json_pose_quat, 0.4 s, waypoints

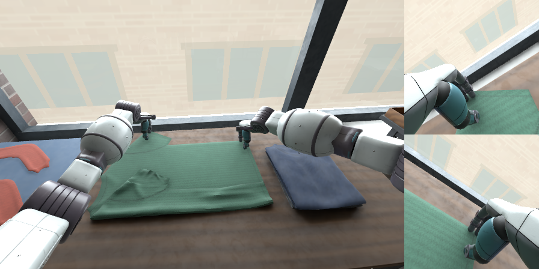R 883 -283 821, 0 -1 -100, 100 -1 0, 34, tips 21 31 153, 30 85 155, 6 85 154. L 997 219 821, 1 0 -100, -100 0 -1, 32, tips 21 -32 153, 30 -84 154, 6 -84 155. Base. Head -5 40. Camera 187 -7 1475, 76 -7 -64, -9 -100 0
{"right": {"position": [0.883, -0.283, 0.821], "rotation": [0.004, 0.710, 0.704, -0.002], "gripper": 0.034, "thumb": [0.021, 0.031, 0.153], "index": [0.030, 0.085, 0.155], "middle": [0.006, 0.085, 0.154]}, "left": {"position": [0.997, 0.219, 0.821], "rotation": [0.003, -0.707, 0.707, -0.003], "gripper": 0.032, "thumb": [0.021, -0.032, 0.153], "index": [0.030, -0.084, 0.154], "middle": [0.006, -0.084, 0.155]}, "base": [0.000, 0.000, 0.000], "head": [-0.088, 0.699]}

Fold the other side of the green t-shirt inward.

{"right": {"position": [0.884, -0.283, 0.818], "rotation": [-0.001, 0.707, 0.707, -0.001], "thumb": [0.021, 0.030, 0.153], "middle": [0.006, 0.086, 0.155]}, "left": {"position": [0.998, 0.219, 0.818], "rotation": [0.002, -0.707, 0.707, -0.001], "gripper": 0.025, "thumb": [0.021, -0.035, 0.152], "index": [0.030, -0.079, 0.153], "middle": [0.006, -0.082, 0.154]}}
